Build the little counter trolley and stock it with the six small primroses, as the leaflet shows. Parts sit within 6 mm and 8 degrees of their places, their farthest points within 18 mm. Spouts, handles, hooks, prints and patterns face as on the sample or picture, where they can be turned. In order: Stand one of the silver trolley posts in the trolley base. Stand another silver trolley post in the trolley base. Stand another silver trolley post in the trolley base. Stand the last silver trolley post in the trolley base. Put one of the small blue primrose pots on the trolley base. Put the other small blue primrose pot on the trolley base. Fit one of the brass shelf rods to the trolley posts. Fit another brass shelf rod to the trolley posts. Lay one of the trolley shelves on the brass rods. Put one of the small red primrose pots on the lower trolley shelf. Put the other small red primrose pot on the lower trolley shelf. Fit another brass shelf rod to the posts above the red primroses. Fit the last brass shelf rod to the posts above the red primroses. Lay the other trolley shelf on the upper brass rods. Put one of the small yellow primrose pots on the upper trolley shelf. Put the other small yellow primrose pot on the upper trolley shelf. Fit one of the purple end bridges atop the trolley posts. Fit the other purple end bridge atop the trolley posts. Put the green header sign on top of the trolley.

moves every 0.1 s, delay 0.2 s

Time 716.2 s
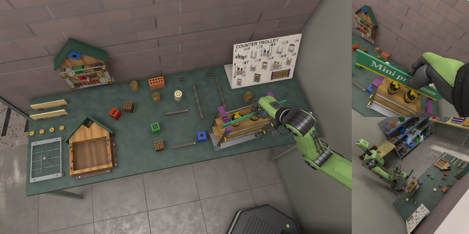C567 R581721349485598510469485594000t514540624i523553625m506554625r490537560e642734306

hold
R502501503499501499500
R504504507499503498500
R507509516498505497500
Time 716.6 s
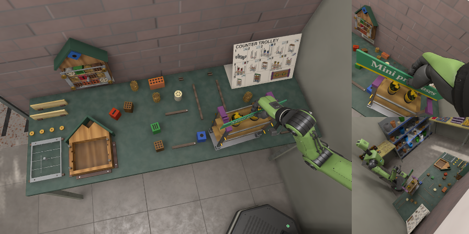C567 R581721349485598510470486594000t514540624i523553625m506554625r490537560e642733306

R510513524498507495500
R509514527498506495500
R506512526500504496500
R503508519
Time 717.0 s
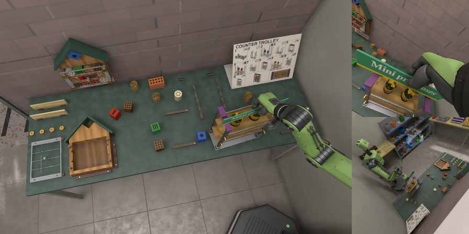C567 R585726356491599508476490597000t514540624i523553625m506554625r490537560e644731309

R500505511
R500502505501500500500
hold
hold
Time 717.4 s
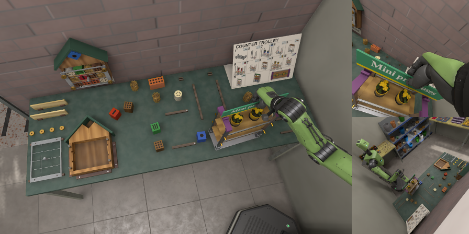C567 R586729363494599508478491597000t514540624i523553625m506554625r490537560e645730310

hold
hold
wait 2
R500502500
R500505500
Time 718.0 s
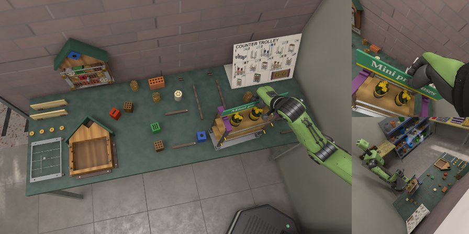C567 R586729364494599509478490597000t514540624i523553625m506554625r490537560e646731311

R500507500
R500507500
R500507500
R500506500
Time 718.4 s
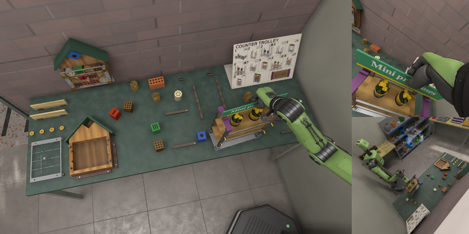C567 R586731364494599509478490597000t514540624i523553625m506554625r490537560e647731310

hold
hold
hold
hold
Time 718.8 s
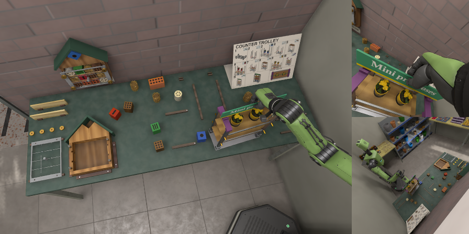C567 R586733364494599509478490597000t514540624i523553625m506554625r490537560e648732309

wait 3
R499501500500499500500
R499503500
R500504499
R500504499
R500504500
R500504500
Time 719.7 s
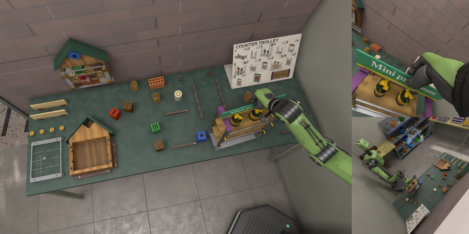C567 R586735364494599509478490597000t514540624i523553625m506554625r490537560e648733309

R500504500
R500504500
R500504500
R500504500
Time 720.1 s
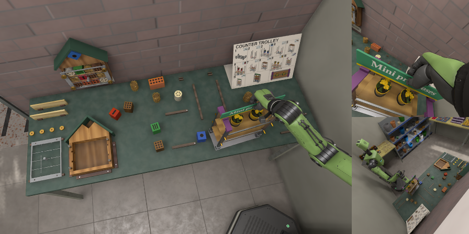C567 R586736364494599509478490597000t514540624i523553625m506554625r490537560e648733309

R500503500500501500500
R500502500
hold
R500501500500500500500
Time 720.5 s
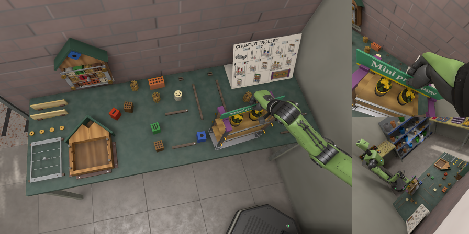C567 R586738364494599509478490597000t514540624i523553625m506554625r490537560e649734308

hold
R500500500
hold
hold
hold
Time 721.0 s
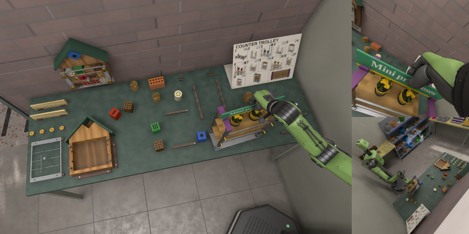C567 R586738364494599509478490597000t514540624i523553625m506554625r490537560e649734308

Rt500500498i500508501m501508500
Rt498487499
Rt499488498i499508500m502508499
Rt498485500i500508500m501508499
Rt499497501i500507500m499506500
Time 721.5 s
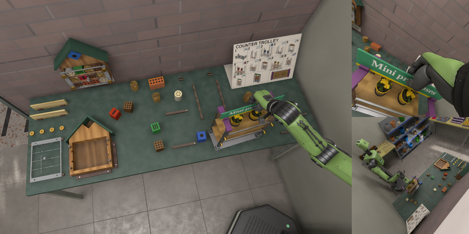C567 R586738364494599509478490597014t513532622i523560626m507562625r490537560e649734308

Rt500503502i499504500m497503501
hold
Rt500504501m498499501
Rt500502500
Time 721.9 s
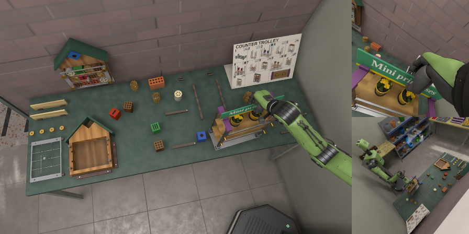C567 R586738364494599509478490597022t512530624i522566626m505567625r490537560e649734308

hold
hold
R500496499
R500491499
R500485499501499500500
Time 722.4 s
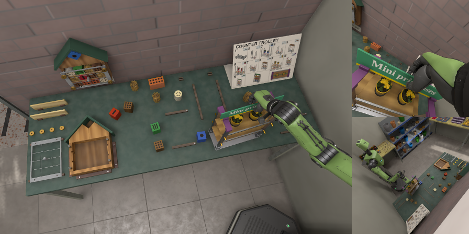C567 R586738364494599509478490597019t512532624i521566626m504566626r490537560e649734308

R500480499
R500474499500500499500
R501469498500501500500
R504468492503500502500
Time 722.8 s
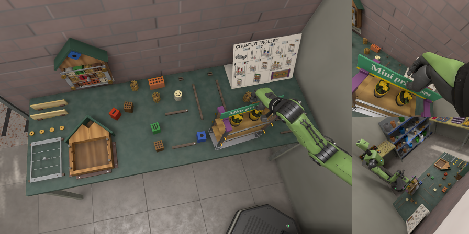C567 R586730364495599509477490597019t512532624i521566626m504566626r490537560e646731310

R507469486506498503500
R508473485506498503500
R507479487505498503500
R504486491504499502500
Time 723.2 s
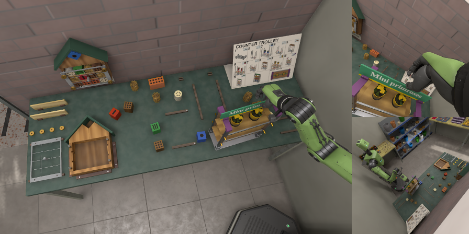C567 R588717360491598516477482596019t512532624i521566626m504566626r490537560e645728313

R502492494502499501500
hold
hold
hold
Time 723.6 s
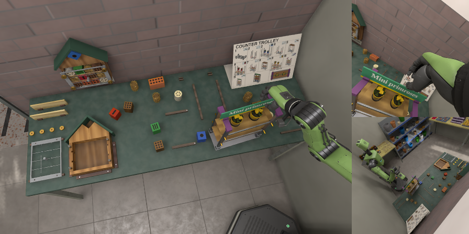C567 R589712357488597519476478594019t512532624i521566626m504566626r490537560e646728313

hold
hold
hold
hold
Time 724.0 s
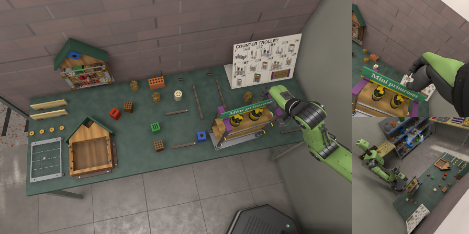C567 R589712357488597519476478595019t512532624i521566626m504566626r490537560e646728313

hold
hold
hold
hold
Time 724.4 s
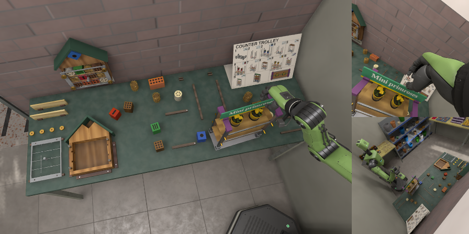C567 R589712357488597519476478595019t512532624i521566626m504566626r490537560e646728313

done
